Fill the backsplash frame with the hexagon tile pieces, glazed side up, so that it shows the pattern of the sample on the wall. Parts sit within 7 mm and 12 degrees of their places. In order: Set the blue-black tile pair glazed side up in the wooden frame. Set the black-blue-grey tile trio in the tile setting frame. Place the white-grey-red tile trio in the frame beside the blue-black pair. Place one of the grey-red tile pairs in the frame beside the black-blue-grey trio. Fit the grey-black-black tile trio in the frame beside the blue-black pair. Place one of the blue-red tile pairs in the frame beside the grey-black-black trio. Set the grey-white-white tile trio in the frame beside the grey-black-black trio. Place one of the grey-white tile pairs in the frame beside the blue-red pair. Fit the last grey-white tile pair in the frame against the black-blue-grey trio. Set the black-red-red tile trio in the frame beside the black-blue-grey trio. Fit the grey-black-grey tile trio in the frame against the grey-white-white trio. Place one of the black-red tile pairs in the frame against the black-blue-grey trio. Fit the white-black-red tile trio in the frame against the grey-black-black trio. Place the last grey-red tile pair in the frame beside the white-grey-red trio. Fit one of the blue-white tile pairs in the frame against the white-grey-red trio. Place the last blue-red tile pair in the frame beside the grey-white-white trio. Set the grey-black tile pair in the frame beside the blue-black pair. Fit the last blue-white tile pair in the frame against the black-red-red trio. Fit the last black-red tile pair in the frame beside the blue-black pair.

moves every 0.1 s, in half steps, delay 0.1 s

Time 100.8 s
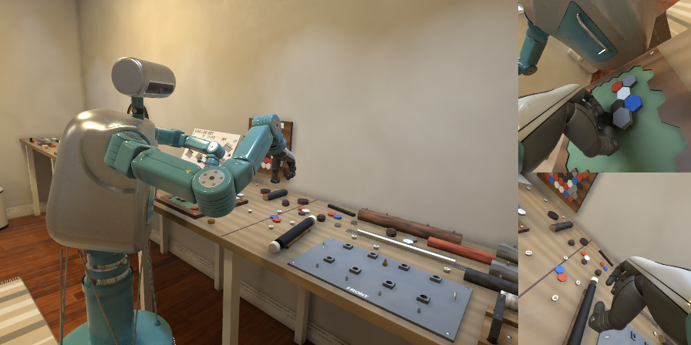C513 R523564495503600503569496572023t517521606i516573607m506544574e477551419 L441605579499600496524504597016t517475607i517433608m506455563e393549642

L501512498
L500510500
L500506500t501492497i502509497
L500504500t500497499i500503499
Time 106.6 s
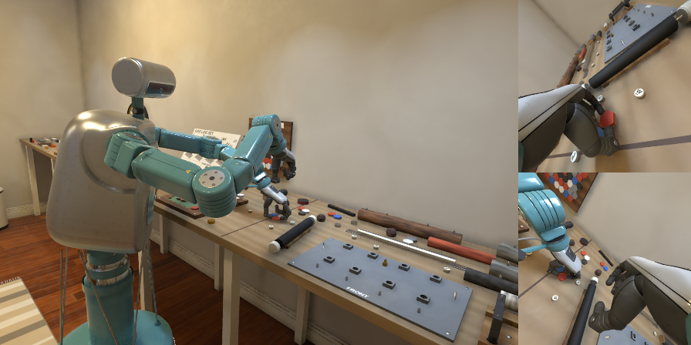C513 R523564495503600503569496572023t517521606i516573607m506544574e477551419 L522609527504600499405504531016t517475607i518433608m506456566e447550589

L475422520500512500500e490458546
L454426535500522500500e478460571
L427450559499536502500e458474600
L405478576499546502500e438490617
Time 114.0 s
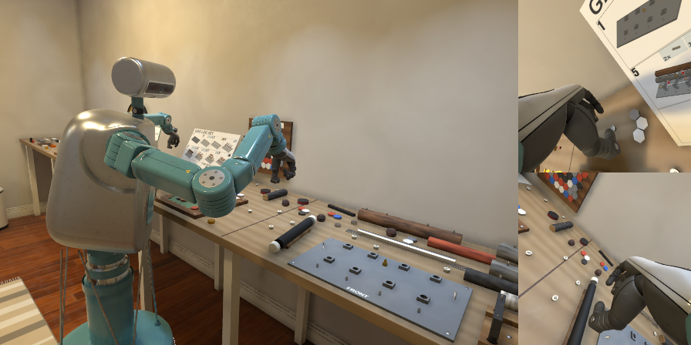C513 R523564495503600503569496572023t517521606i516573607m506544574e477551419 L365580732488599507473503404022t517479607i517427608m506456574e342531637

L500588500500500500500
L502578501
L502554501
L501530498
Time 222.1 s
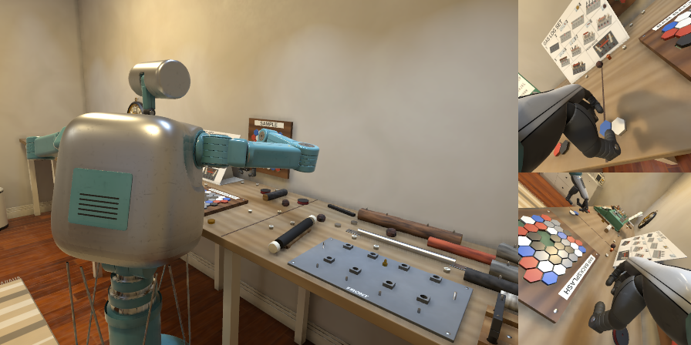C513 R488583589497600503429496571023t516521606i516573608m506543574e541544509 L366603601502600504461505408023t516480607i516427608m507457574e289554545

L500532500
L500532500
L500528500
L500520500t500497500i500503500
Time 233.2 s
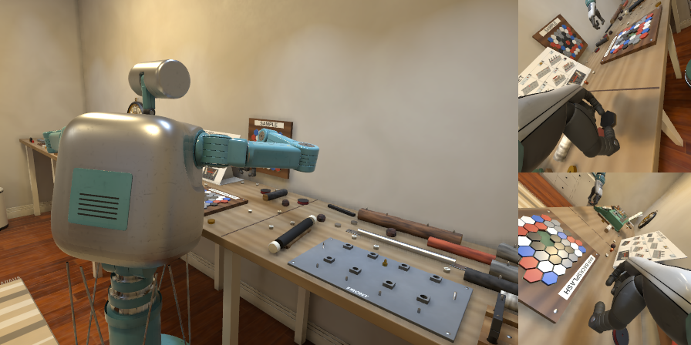C513 R488583589497600503429496571023t516521606i516573608m506543574e540544509 L341592627504600501401504490016t517475607i517433608m507456564e297548559

L621494424498572499500
L627498419498576499500
L630500418498578499500e562508549
L630500418498578499500e576506552
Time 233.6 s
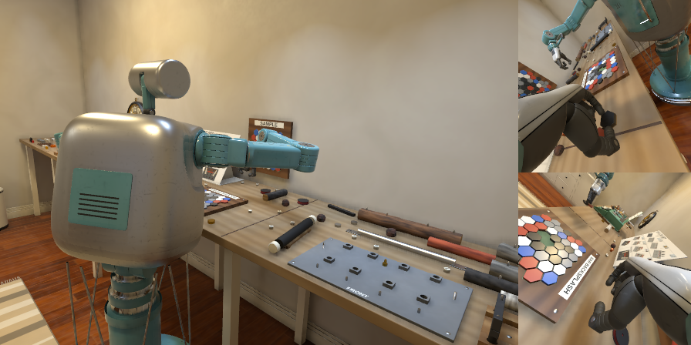C513 R488583589497600503429496571023t516521606i516573608m506543574e540544509 L367591610504600498409504542016t517475607i517433608m507456563e304549565

L630500418500576500500e591510554
L628502418500576500500e605512551
L628500418498576499500e621508546
L628500418498576499500e637504540
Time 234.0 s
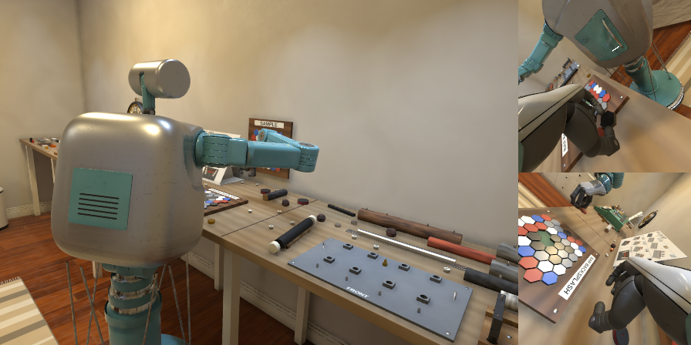C513 R488583589497600503429496571023t516521606i516573608m506543574e540544509 L394591593502600497447504585016t517475607i517433608m507456563e323551576

L627500419498576499500e649502527
L624502421501574498500e656496513
L611514428501566498500e645484498
L592530438500556500500e624480487
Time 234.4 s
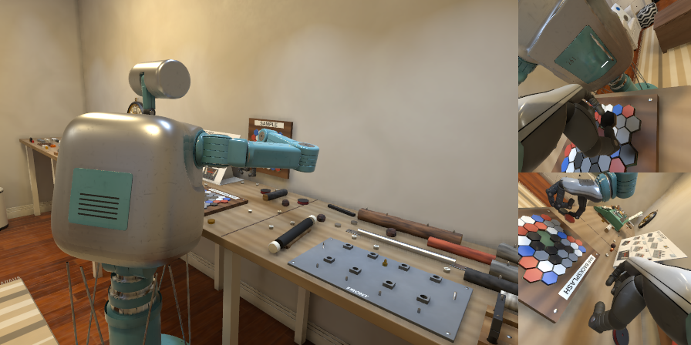C513 R488583589497600503429496571023t516521606i516573608m506543574e540544509 L421591576500600496499504600016t517475607i517433608m507456563e354551582

L562548458500538500500e588490484
L535558477501520498500e551510486
L514546491499508497500
L503528497
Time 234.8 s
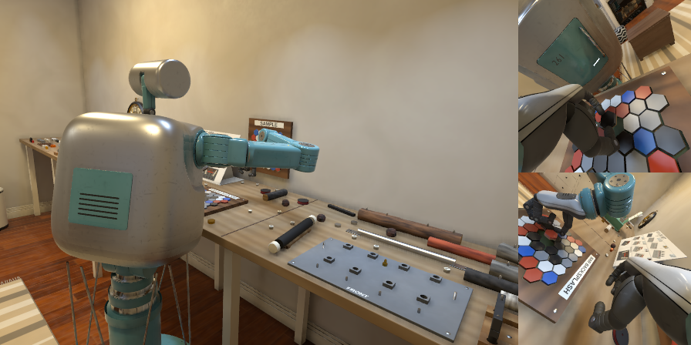C513 R488583589497600503429496571023t516521606i516573608m506543574e540544509 L432602568499600495524505597016t517475607i517433608m507456563e374549579

hold
L500502500
hold
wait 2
L500504500501498498500
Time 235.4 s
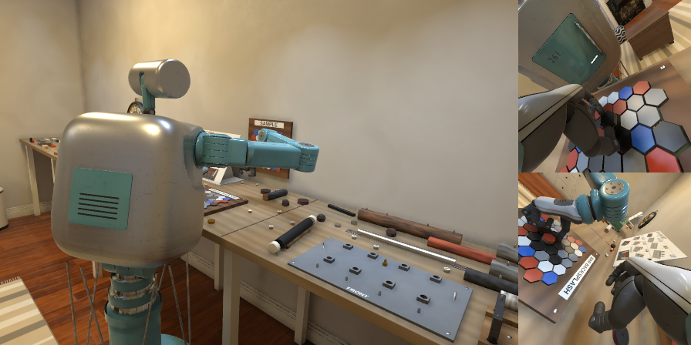C513 R488583589497600503429496571023t516521606i516573608m506543574e540544509 L432604568499600495524505597016t517475607i517433608m507456563e375551579

L500508500501494496500
L498510499500494496500
L498510499500498496500
L500506500499500497500
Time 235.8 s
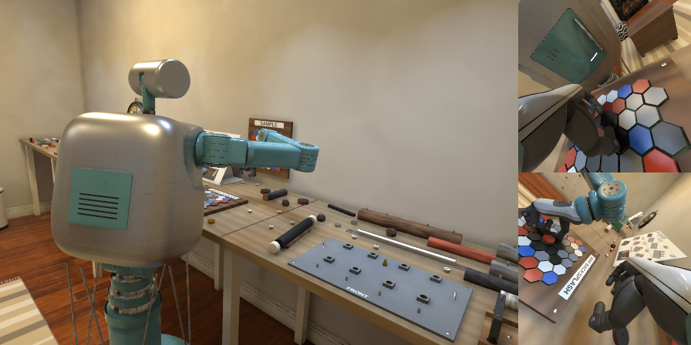C513 R488583589497600503429496571023t516521606i516573608m506543574e540544509 L432605568502600495521504598016t517475607i517433608m507456563e373552579

Lt500492497i501509497m500499499
L500502500t500497499i500503499m500499500
Lt500501500i500499500m500501500
L500502500t500502500m500501501
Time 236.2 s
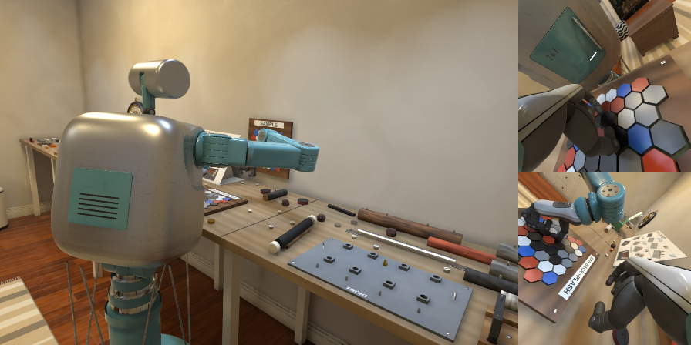C513 R488583589497600503429496571023t516521606i516573608m506543574e540544509 L432606568502600495521504598016t517475607i517433608m507455563e373553579

Lt500503500i500498500
Lt499504500i499494500m500500504
Lm500500506
Lm500500506
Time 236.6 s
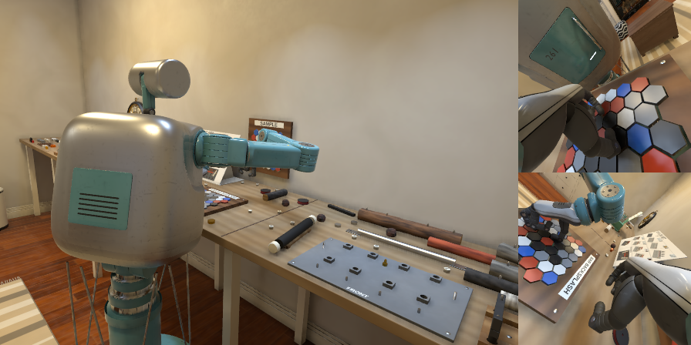C513 R488583589497600503429496571023t516521606i516573608m506543574e540544509 L432606568502600495521504598022t517479607i517429608m507456566e373553579

L500494500m500500506
L500482500m500500505
L496458505500494500500
L489432511501486503500
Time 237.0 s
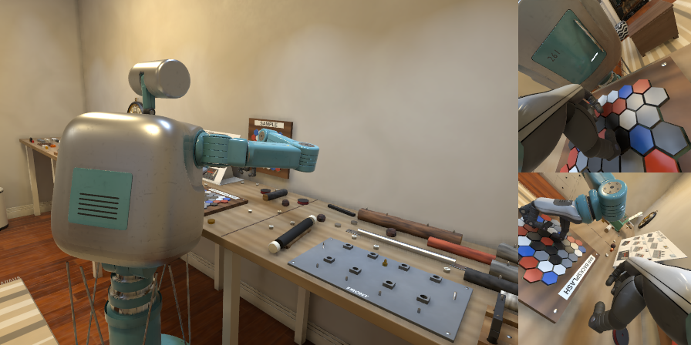C513 R488583589497600503429496571023t516521606i516573608m506543574e540544509 L432604568502600495521504598024t516480607i516427608m507456573e372553579

L470418527500464504500t500499499e447456520
L453416542500442504500e412454521
L433432559499420502500e376468515
L420456569499406502500e355482502
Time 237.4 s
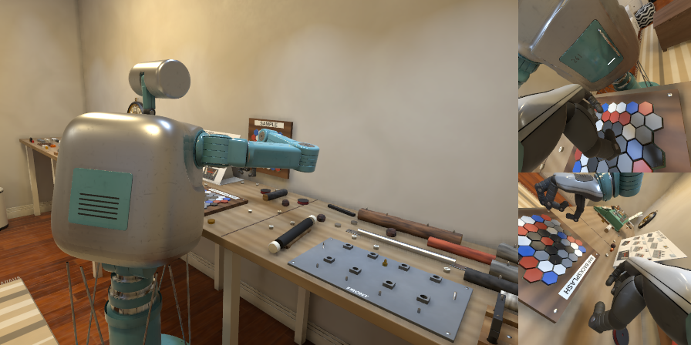C513 R488583589497600503429496571023t516521606i516573608m506543574e540544509 L425587575501600497489504599023t516479606i516427608m507456574e361544583

L414480575497398501500e347490484
L413492577497394501500e351494468
L411498576500394500500e361494455
L409500576500394500500e373492445
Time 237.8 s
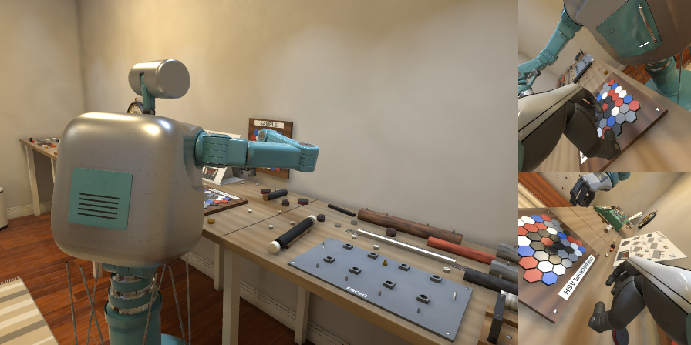C513 R488583589497600503429496571023t516521606i516573608m506543574e540544509 L407583591503600497423504564023t516479606i516427608m507456574e330541580

L412500575500396500500e389488438
L413500571500400500500e408488439
L425500563500414500500e432488449
L441500550500430500500
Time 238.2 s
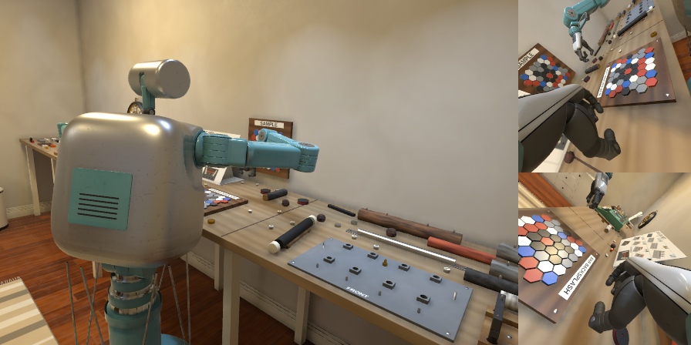C513 R488583589497600503429496571023t516521606i516573608m506543574e540544509 L388583606504600500400504495023t516479606i516427608m507456574e306539568

L463500533500454500500
L481500516500476500500
L493500506500490500500
L497500501
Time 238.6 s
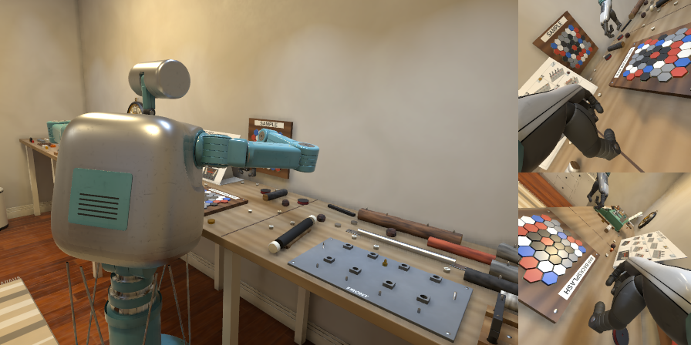C513 R488583589497600503429496571023t516521606i516573608m506543574e541544509 L381583613504600501406504465023t516479606i516427608m507456574e299538562

hold
hold
hold
hold
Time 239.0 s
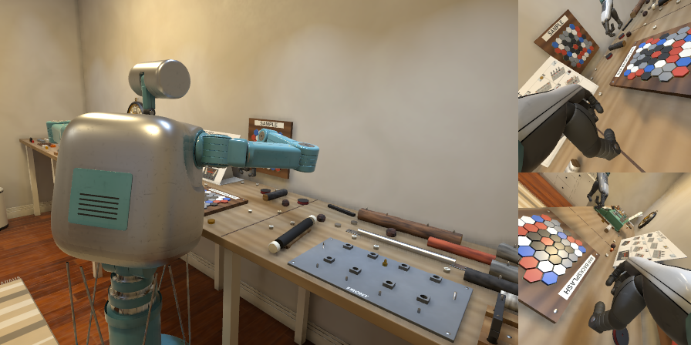C513 R488583589497600503429496571023t516521606i516573608m506543574e540544509 L381583612504600502406504465023t516479606i516427608m507456574e299538562

hold
hold
hold
hold
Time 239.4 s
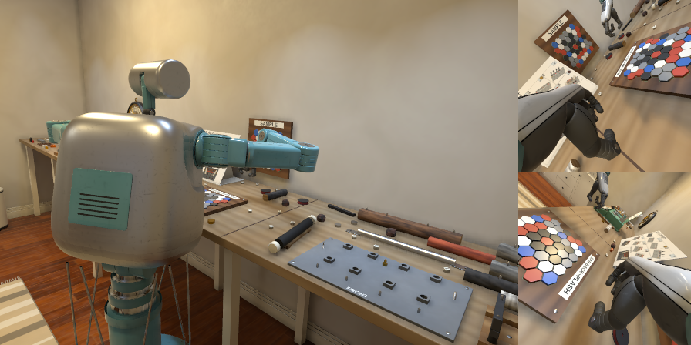C513 R488583589497600503429496571023t516521606i516573608m506543574e540544509 L381583612504600502406504465023t516479606i516427608m507456574e299538562

done
